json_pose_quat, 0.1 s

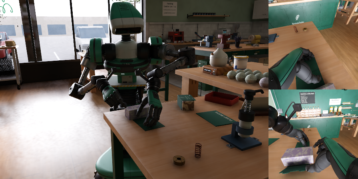R 557 -25 910, 21 68 -70, 97 -4 26, 48, tips 15 4 125, 15 89 125, 6 44 74, -10 40 66, -22 39 60. L 666 53 882, 7 -50 -86, -92 -36 14, 71, tips 15 -4 124, 21 -90 125, 4 -90 126, -12 -91 122, -27 -91 109. Base. Camera 1552 -25 1269, -96 5 -27, 5 100 -2
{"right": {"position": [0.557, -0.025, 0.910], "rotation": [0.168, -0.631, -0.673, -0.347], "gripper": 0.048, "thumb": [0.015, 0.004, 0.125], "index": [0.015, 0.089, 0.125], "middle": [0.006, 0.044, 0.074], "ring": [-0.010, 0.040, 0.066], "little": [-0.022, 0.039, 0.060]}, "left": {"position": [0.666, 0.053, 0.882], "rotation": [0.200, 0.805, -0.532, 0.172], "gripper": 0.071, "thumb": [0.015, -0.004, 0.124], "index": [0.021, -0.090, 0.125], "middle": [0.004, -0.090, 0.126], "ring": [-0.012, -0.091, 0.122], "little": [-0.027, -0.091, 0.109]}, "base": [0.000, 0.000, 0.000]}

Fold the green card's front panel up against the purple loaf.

{"right": {"position": [0.567, -0.020, 0.915], "rotation": [0.166, -0.632, -0.671, -0.350], "gripper": 0.037, "thumb": [0.018, 0.015, 0.124], "little": [-0.021, 0.039, 0.059]}, "left": {"position": [0.665, 0.053, 0.873], "rotation": [0.210, 0.805, -0.529, 0.167], "thumb": [0.015, -0.003, 0.124], "index": [0.021, -0.089, 0.125], "ring": [-0.015, -0.094, 0.122]}}
